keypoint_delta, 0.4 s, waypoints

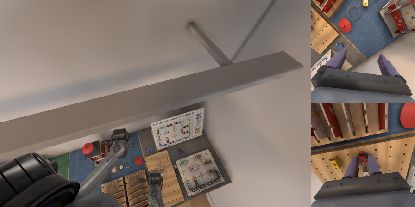R -7 980 -61, 0 100 0, -31 0 95, 30. L -194 833 152, 0 100 0, -84 0 54, 94. Base. Camera 1020, 0 87 49, 100 0 0

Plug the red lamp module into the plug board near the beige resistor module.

R500506500490500528509500471 L500500500 B500500500
